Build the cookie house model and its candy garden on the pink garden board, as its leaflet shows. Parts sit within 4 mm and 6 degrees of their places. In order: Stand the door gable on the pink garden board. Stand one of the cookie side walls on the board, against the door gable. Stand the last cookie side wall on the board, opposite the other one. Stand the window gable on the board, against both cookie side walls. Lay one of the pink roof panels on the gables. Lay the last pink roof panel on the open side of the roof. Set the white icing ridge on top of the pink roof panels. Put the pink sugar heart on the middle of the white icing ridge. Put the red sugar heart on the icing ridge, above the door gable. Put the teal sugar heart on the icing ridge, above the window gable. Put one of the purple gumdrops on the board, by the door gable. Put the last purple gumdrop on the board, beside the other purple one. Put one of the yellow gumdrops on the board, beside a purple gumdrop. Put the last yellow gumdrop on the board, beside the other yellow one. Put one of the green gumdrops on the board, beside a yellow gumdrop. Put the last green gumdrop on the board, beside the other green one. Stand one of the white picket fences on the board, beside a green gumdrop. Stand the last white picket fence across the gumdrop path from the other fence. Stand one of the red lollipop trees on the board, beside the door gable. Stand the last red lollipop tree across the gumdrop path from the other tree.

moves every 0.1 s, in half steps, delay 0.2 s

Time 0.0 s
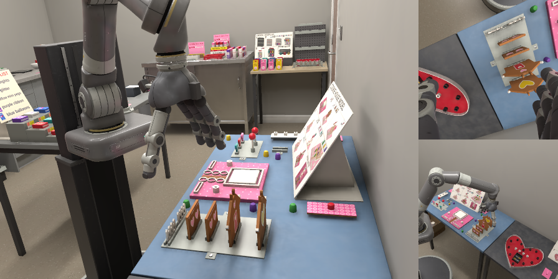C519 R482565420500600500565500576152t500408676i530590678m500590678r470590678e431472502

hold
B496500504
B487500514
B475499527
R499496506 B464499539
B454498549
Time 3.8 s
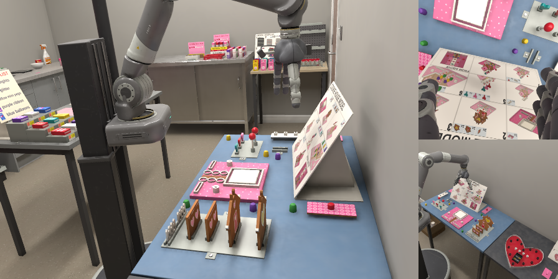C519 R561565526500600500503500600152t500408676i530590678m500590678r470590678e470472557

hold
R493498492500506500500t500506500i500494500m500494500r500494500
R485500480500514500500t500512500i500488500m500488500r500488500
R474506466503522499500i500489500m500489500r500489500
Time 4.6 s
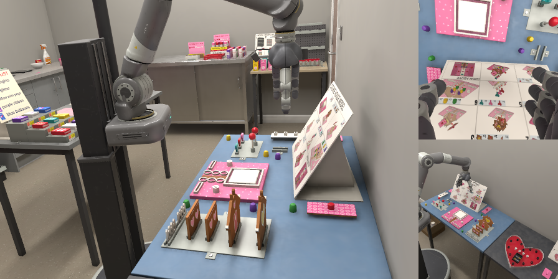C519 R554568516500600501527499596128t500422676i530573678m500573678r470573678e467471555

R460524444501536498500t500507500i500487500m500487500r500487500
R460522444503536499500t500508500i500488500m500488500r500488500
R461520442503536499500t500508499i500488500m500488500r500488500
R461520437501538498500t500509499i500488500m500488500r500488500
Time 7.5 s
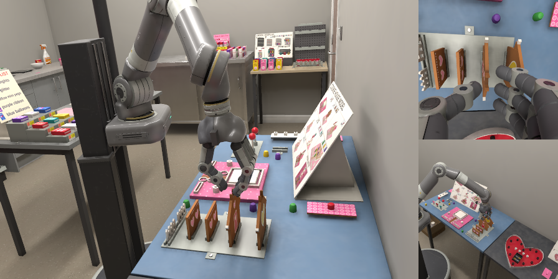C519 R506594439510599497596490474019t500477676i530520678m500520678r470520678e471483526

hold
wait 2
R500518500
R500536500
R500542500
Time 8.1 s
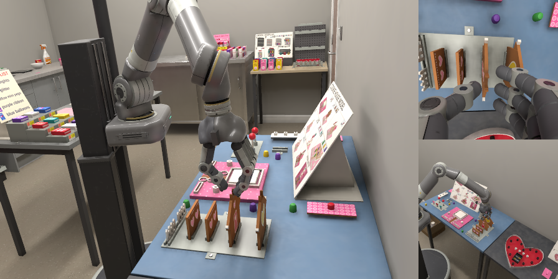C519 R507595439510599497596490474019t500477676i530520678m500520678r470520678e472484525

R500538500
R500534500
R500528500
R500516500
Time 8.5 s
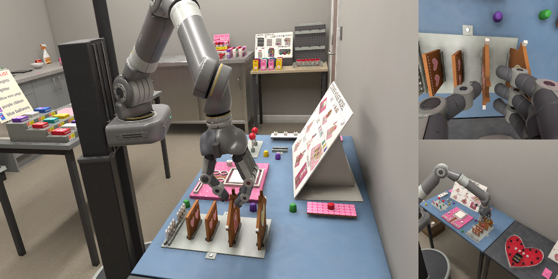C519 R507605439510600497596490474020t500477676i530520678m500520678r470520678e474487523

hold
hold
Rt500504500i500496500m500496500r500496500
Rt500505500i500495500m500495500r500495500
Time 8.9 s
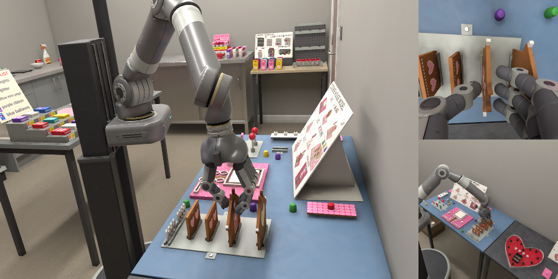C519 R507607439510599497596490474020t500477676i530520678m500520678r470520678e474488522

Ri500495500m500495500r500495500
Rt500505500i500494500m500494500r500495500
Rt500505500i500495500m500495500r500495500
Rt500505500i500494500m500494500r500494500
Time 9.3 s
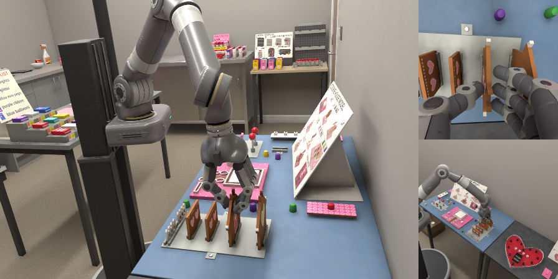C519 R507607439510599497596490474008t500483676i530514678m500514678r470514678e474488522

Rt500502500i500494500m500494500r500494500
Ri500499499m500499499r500499499
Rt500507497i500497498m500497498r500498498
Rt500513494i500495497m500495497r500496497
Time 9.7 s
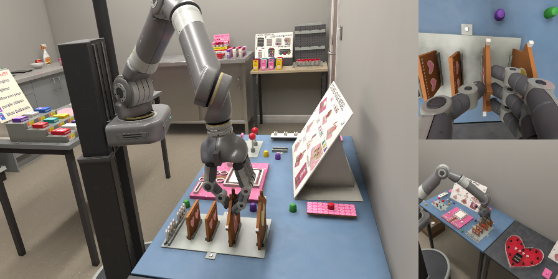C519 R507607439510599497596490474004t500484677i530511679m500511679r470511679e474488522

R500498500t500515493i500493497m500493497r500493497
R500482500
R498468504i500493497m500493497
R499468517
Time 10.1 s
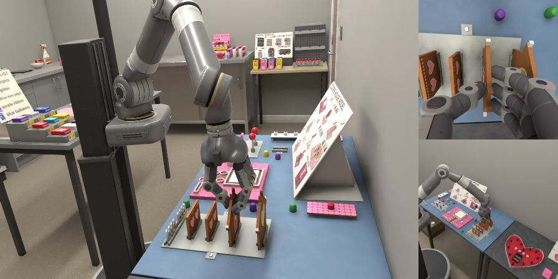C519 R507604439510599497596490474002t500486675i530511678m500511678r470511678e474487523

R501476536
R502484563
R499488588
R499492601
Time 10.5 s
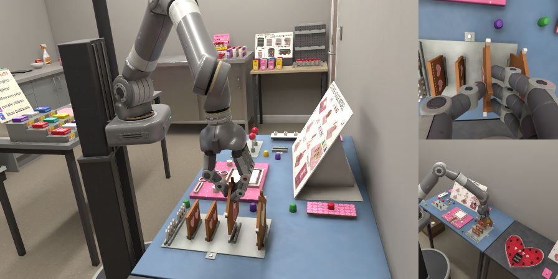C519 R507600447510599497596490474002t500486675i530511678m500511678r470511678e471481529

R499494606
R499496606
R499496606
R497494605
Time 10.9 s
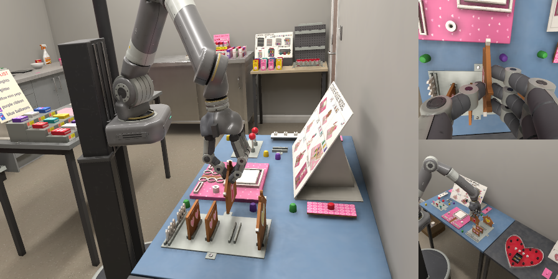C519 R507599470510599496596489474002t500486675i530511678m500511678r470511678e463472544

R497494605
R497496605
R497496605
R496498598
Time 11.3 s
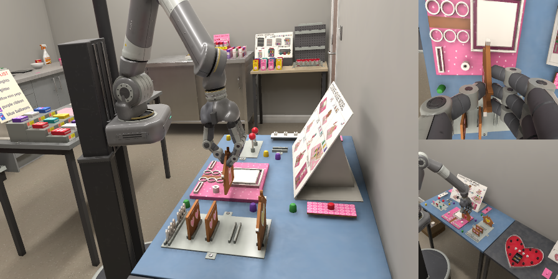C519 R506598497510599496596489474002t500486675i530511678m500511678r470511678e452465555

R497500587
R499506564
R499510539
R500506518
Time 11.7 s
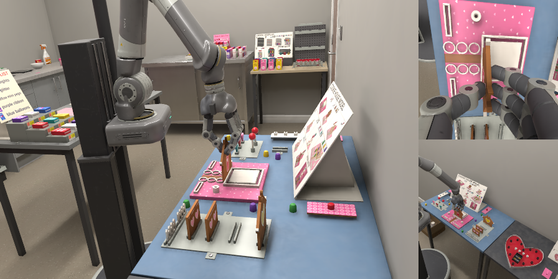C519 R505598512510599496596489474002t500486675i530511678m500511678r470511678e442462561

R499500506502500501500
hold
hold
R503500499
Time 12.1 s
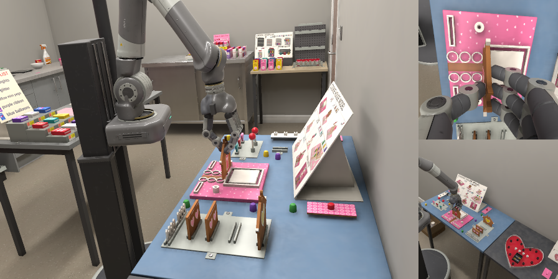C519 R505599515510600497596490473002t500486675i530511678m500511678r470511678e442462561

R505500498
R508502497
R511502496
R511502496
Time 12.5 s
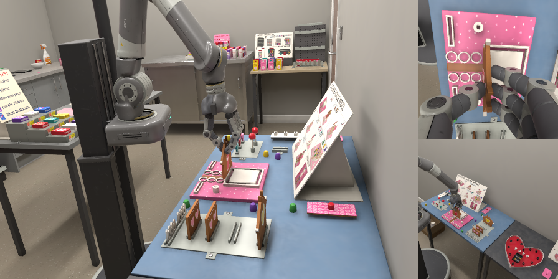C519 R506599515509600497596490473002t500486675i530511678m500511678r470511678e444463561

R505504498
R501508498
R500510500
R500510500
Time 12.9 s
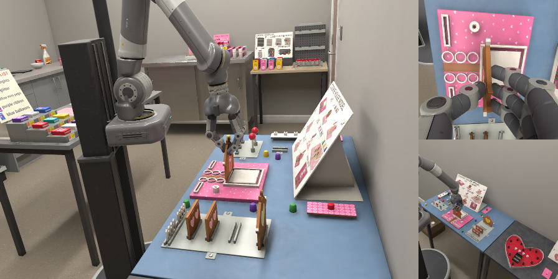C519 R508601514509600497596490474002t500486675i530511678m500511678r470511678e446463561

R500510500
R498510499
R498510499
R500510500
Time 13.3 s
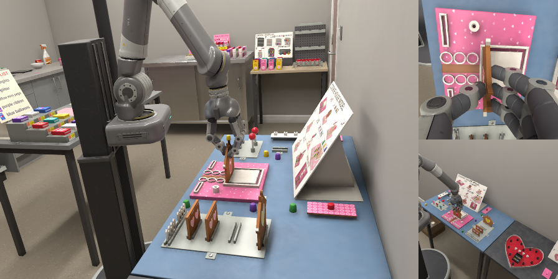C519 R508603514509600497596490473002t500486675i530511678m500511678r470511678e448464560

hold
R500502500
hold
hold
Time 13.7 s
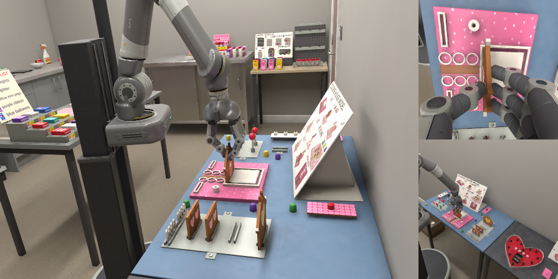C519 R508605514510600497596490473002t500486675i530511678m500511678r470511678e449464560

Rt500511496i500495498m500494498r500494498
R500500500500502500500t500504498i500498499m500498499r500498499
Rt500499500i500501500m500501500r500501500
Rt500498500i500502500m500502500r500502500
Rt500497500i500503500m500503500r500503500
Rt500496500i500504500m500504500r500504500
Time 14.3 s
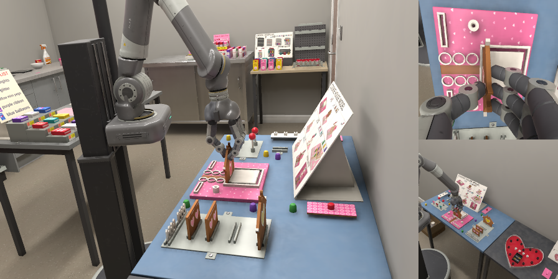C519 R508605514509600497596490473006t500484676i530512678m500513678r470513678e449464560

Rt500493500i500508500m500507500r500507500
Rt500495500
Rt500497500
Rm500502500
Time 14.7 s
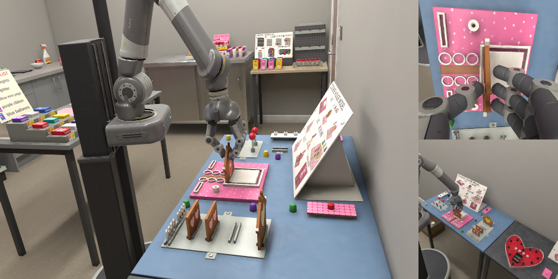C519 R508605514509600497596490473017t500478676i530519678m500518678r470519678e449464560

hold
hold
hold
hold
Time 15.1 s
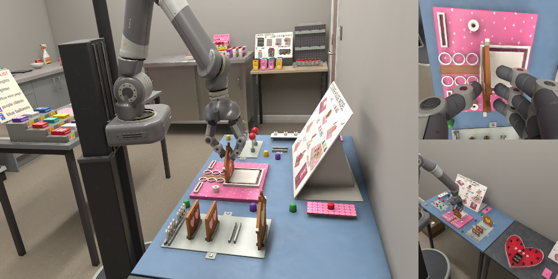C519 R508605514509600497596490473019t500478676i530520678m500520678r470520678e449464560

R499478502i500499500
R498454499
R494448489
R488456474
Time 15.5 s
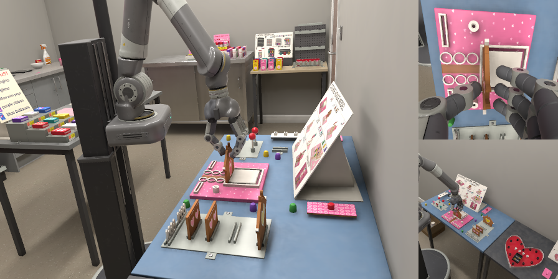C519 R507598514510599497596490473019t500477676i530520678m500520678r470520678e445463561

R479466446
R467474419500498500500
R468486403
R473500397e551512475
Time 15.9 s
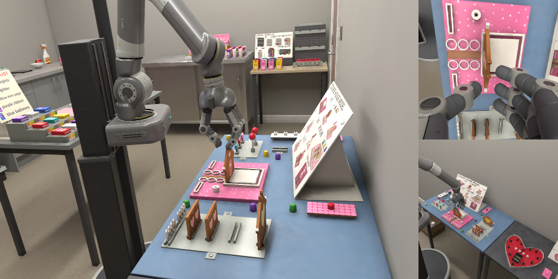C519 R502591500510599497596489474019t500477676i530520678m500520678r470520678e441462560

R481512394
R486518394
R486522394
R485526396
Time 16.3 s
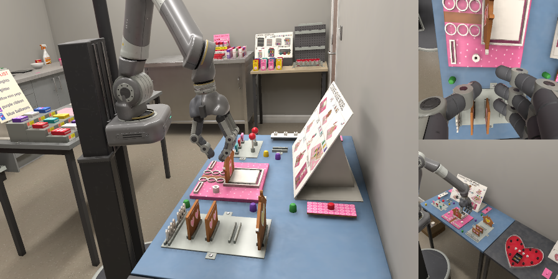C519 R498593479510599498596490474019t500477676i530520678m500520678r470520678e454466552

R485530400
R482534401
R483538408
R485540418
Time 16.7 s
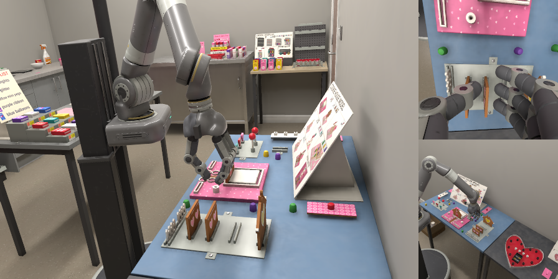C519 R494600456509600498596490474019t500477676i530520678m500520678r470520678e465475536

R490538442
R494530466
R498516486
hold
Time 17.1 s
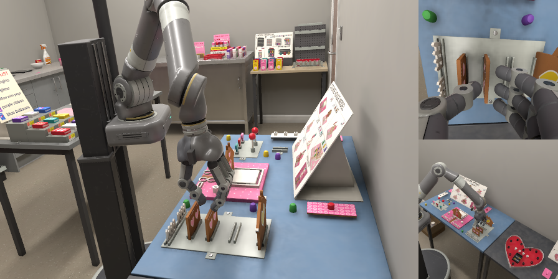C519 R492608442510600498596490473019t500477676i530520678m500520678r470520678e469483524

hold
hold
R502514501
R502528501
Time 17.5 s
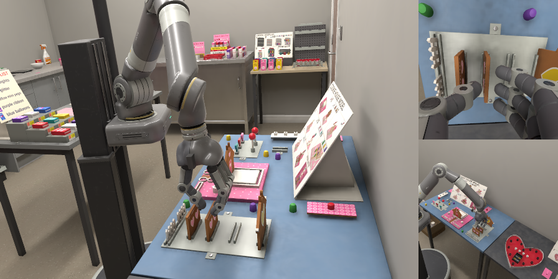C519 R492609442510599497596490474019t500477676i530520678m500520678r470520678e469484524

R500530500
R500522500499500497500
R499512502
hold
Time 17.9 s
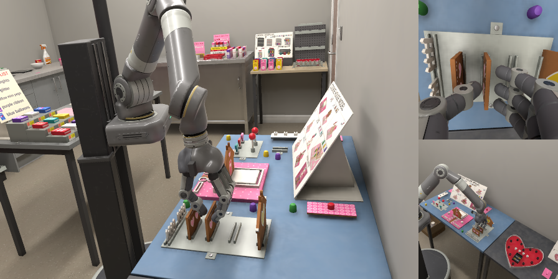C519 R492615442511599497596489474019t500477676i530520678m500520678r470520678e471486521

hold
R500500500t500504500i500496500m500496500r500496500
Rt500505500i500495500m500495500r500495500
Ri500495500m500495500r500495500
Rt500505500i500495500m500495500r500495500
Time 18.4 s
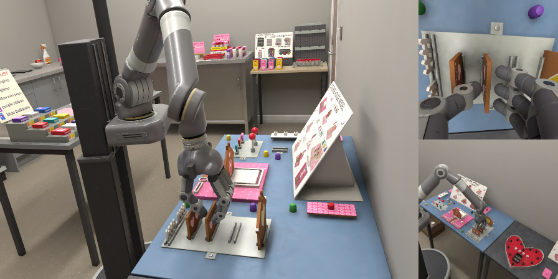C519 R492615442511599497596489474014t500480676i530517678m500517678r470518678e470486521

Rt500505500i500495500m500495500r500495500
Ri500495500m500495500r500495500
Rt500502500i500495500m500495500r500495500
Ri500499500m500499500r500499500
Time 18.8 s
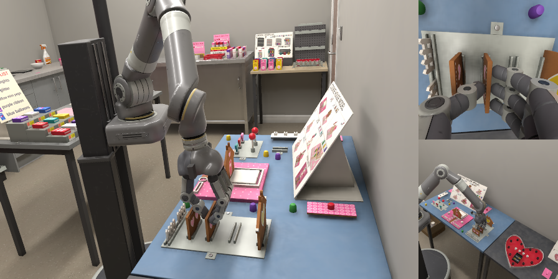C519 R492615442511599497596489474005t500484676i530512678m500512678r470512678e470486521

Rt500507497i500498498m500497498r500498498
Rt500512494i500495497m500495497r500495497
R500498500t500515493i500493497m500493497r500493497
R500480500
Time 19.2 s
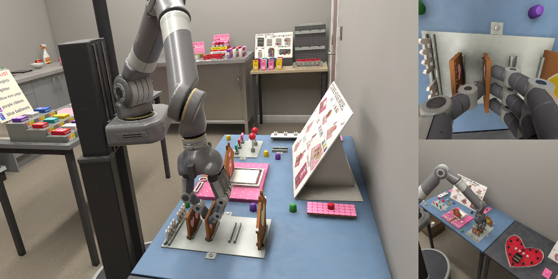C519 R492615442511599497596489474003t500485676i530511678m500511678r470511678e470486521

R503462504500498500500e500486520
R512452517500492500500e497480530
R525448532500484500500e488472536
R536442550499474502500
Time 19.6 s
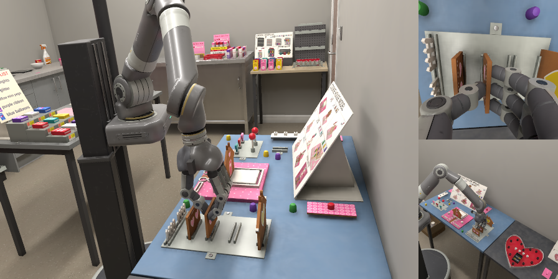C519 R492609443511599497596489475002t500486675i530511678m500511678r470511678e470483525

R546440561501466503500
R553444567502464501500
R554450565502464501500
R555458561502462501500
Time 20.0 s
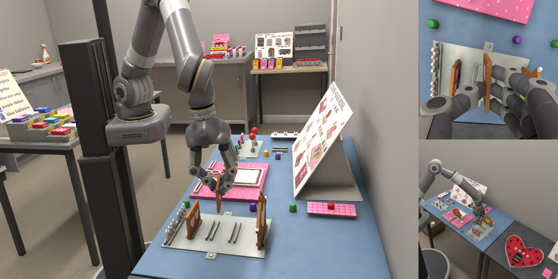C519 R501597455511599499599489496002t500486675i530511678m500511678r470511678e465475536

R561470557502462501500
R568484552500464500500
R571496546500464500500
R571510542502464501500
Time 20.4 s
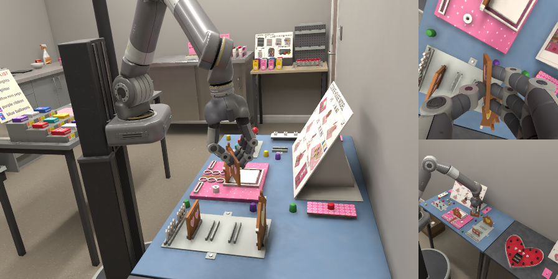C519 R514589468511599502596489524002t500486675i530511678m500511678r470511678e464472542

R567520540503464499500
R552518544501464498500
R533512553500464500500
R516506560500464500500
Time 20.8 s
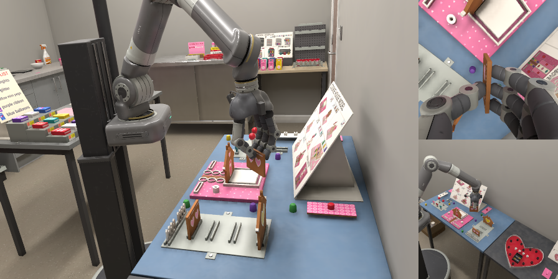C519 R531592479509599506584489553002t500486675i530511678m500511678r470511678e469475542

R505504564501464498500
R495500568501464498500
R488496572500464500500
R483498574500464500500
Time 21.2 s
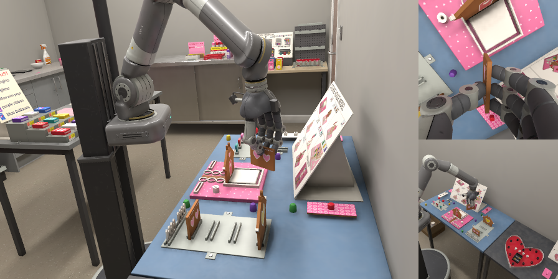C519 R532593491508599508568489572002t500486675i530511678m500511678r470511678e466472546

R479502574500464500500
R474512574502466501500
R476524570502466501500
R481542560502472501500
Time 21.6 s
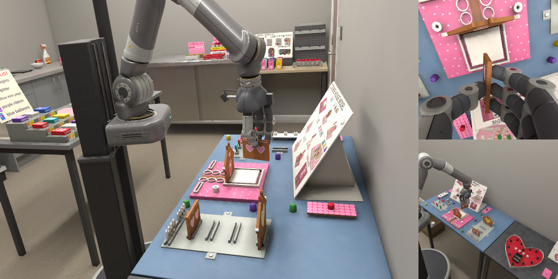C519 R527594510505599510543489590002t500486675i530511678m500511678r470511678e459468551

R483556545500480500500
R490556526500488500500
R495542511
R498522504500498500500
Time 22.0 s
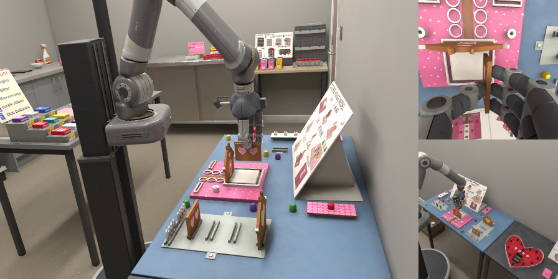C519 R524604520503599510527489596002t500486675i530511678m500511678r470511678e461469552

hold
R498500499
hold
hold
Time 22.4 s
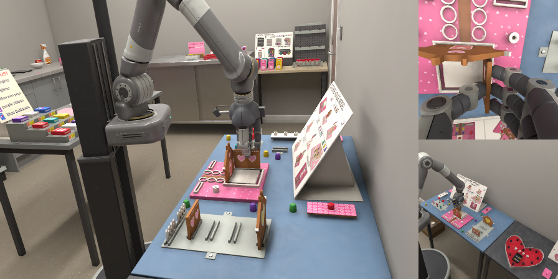C519 R524607521503599510526489596002t500486675i530511678m500511678r470511678e462469551

hold
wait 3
R501498503502500501500
R501500507
R503502508502500501500
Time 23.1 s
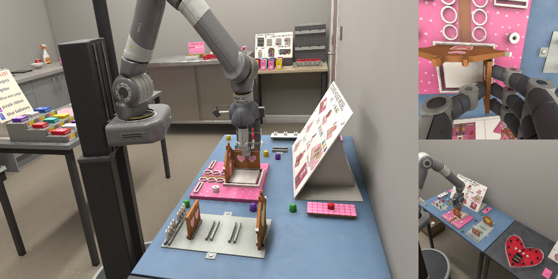C519 R524607521503599511526488596002t500486675i530511678m500511678r470511678e462469551

R502502510502502501500
R503502508
R500506504
R497510501
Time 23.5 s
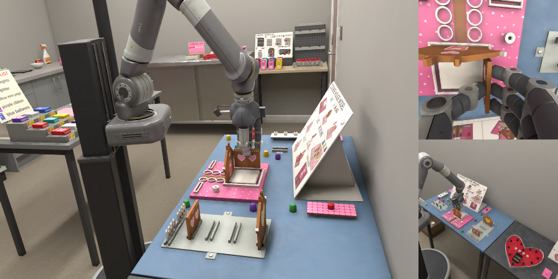C519 R524608523503599512527488595002t500486675i530511678m500511678r470511678e463470551

R497512501e508504502
R497510501e509504504
R499510502
R498510499
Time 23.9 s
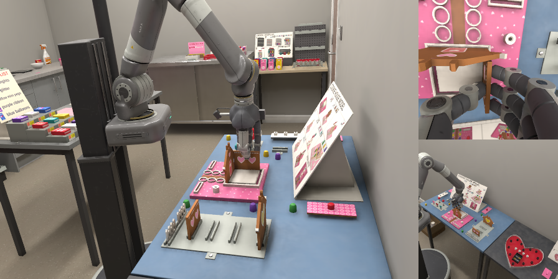C519 R524610523503599512527488595002t500486675i530511678m500511678r470511678e464470551

R498510499
R498506499
hold
hold
